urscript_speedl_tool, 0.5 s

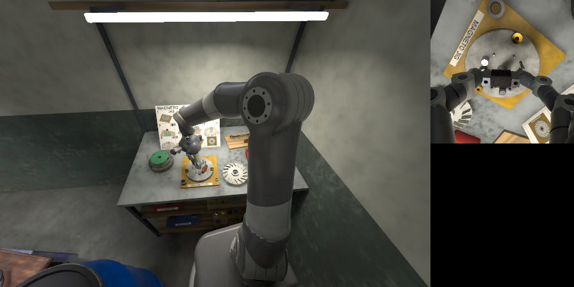R -119 617 489, 0 100 1, -62 -1 79, 48, tips 0 -39 176, 30 108 170, 0 33 178, -30 108 170. Camera 752, 0 70 71, 100 0 0

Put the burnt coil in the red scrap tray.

speedl(in_tool([-0.186, -0.105, -0.026, 0.00, 0.02, -0.59]), a=5)
rq_move(198)
set_thumb([0.000, 0.000, 0.000])
set_index([0.000, -0.019, 0.010])
set_middle([0.000, 0.000, 0.000])
set_ring([0.000, -0.011, 0.007])
